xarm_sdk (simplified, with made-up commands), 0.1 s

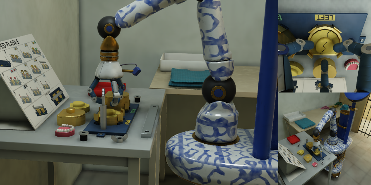R 419 51 70, 0 0 -100, 53 85 0, 44, tips 0 -33 139, 25 14 132, -25 14 132. Base. Camera 222 1305 420, 8 -97 -24, -100 -8 2
arm.set_servo_cartesian([418.9, 51.2, 70.1, -179.8, 0.0, 147.8])
arm.set_gripper_position(263)
arm.move_thumb(0.0, -33.2, 138.6)
arm.move_index(24.5, 14.0, 131.6)
arm.move_middle(-24.7, 14.3, 131.5)
base.move(0.0, 0.0, 0.0)

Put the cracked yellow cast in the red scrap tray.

arm.set_servo_cartesian([419.0, 51.2, 70.6, -179.8, 0.0, 147.8])
arm.set_gripper_position(290)
arm.move_thumb(0.0, -32.4, 132.3)
arm.move_index(27.5, 16.0, 132.1)
arm.move_middle(-27.7, 15.9, 132.1)
base.move(0.1, -0.1, 0.0)
